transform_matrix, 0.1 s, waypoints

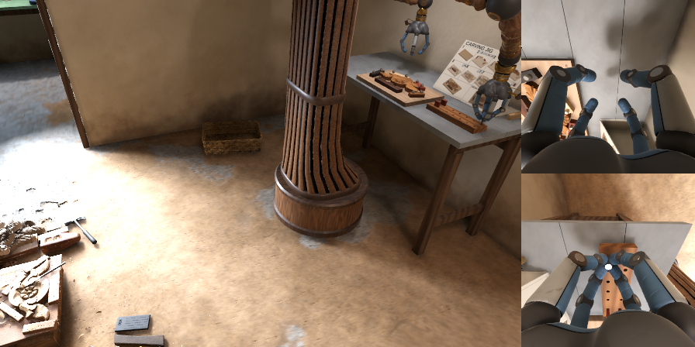R 475 -562 69, 0 0 -100, -72 70 0, 11, tips 0 -15 179, 16 0 179, 0 16 179, -15 0 179. L 688 192 142, 0 0 -100, 70 71 0, 67, tips 0 43 179, 43 0 179, 0 -44 179, -44 0 179. Base. Camera -1059 -1568 808, 31 75 -58, 93 -37 1
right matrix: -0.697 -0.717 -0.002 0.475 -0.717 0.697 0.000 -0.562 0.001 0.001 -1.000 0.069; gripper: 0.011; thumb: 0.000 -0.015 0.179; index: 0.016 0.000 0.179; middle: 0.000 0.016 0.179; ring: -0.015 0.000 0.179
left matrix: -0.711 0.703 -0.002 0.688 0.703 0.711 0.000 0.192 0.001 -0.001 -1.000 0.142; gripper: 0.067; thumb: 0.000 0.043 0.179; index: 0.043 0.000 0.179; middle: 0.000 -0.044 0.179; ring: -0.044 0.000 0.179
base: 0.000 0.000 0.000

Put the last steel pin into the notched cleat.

right matrix: -0.699 -0.715 -0.006 0.475 -0.715 0.699 0.001 -0.562 0.003 0.005 -1.000 0.082; gripper: 0.000; thumb: 0.000 -0.008 0.175; index: 0.006 0.000 0.174; middle: 0.000 0.006 0.174; ring: -0.005 0.000 0.174
left matrix: -0.708 0.707 0.003 0.687 0.707 0.708 -0.001 0.192 -0.003 0.001 -1.000 0.142; index: 0.043 0.000 0.178; ring: -0.043 0.000 0.179
